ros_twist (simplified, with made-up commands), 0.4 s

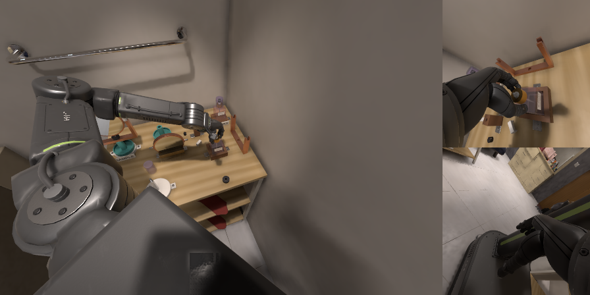R -6 -240 553, -3 13 -99, -93 35 7, 81, tips 13 -10 103, 18 89 104, 3 90 105, -11 90 102, -24 88 86. L 467 321 857, -2 0 -100, -100 2 2, 33, tips 13 -17 104, 20 -62 105, 5 -63 105, -8 -34 52, -18 -32 47. Base. Head 35 51. Camera 113 44 1362, 51 36 -78, 57 -82 0

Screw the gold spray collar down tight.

right_twist: {linear: {x: 0.000, y: 0.000, z: 0.000}, angular: {x: 0.00, y: 0.00, z: 0.00}}
right_gripper: {position: 0.081}
right_thumb: {thumb_x: 0.000, thumb_y: 0.000, thumb_z: 0.000}
right_index: {index_x: 0.000, index_y: 0.000, index_z: 0.000}
right_middle: {middle_x: 0.000, middle_y: 0.000, middle_z: 0.000}
right_ring: {ring_x: 0.000, ring_y: 0.000, ring_z: 0.000}
right_little: {little_x: 0.000, little_y: 0.000, little_z: 0.000}
left_twist: {linear: {x: 0.001, y: -0.005, z: 0.000}, angular: {x: 0.00, y: 0.00, z: 1.62}}
left_gripper: {position: 0.033}
left_thumb: {thumb_x: 0.000, thumb_y: 0.000, thumb_z: 0.000}
left_index: {index_x: 0.000, index_y: 0.000, index_z: 0.000}
left_middle: {middle_x: 0.000, middle_y: 0.000, middle_z: 0.000}
left_ring: {ring_x: 0.000, ring_y: -0.001, ring_z: 0.002}
left_little: {little_x: 0.000, little_y: 0.000, little_z: 0.002}
cmd_vel: {linear: {x: 0.000, y: 0.000}, angular: {z: 0.000}}
head: {pan: 0.00, tilt: 0.00}
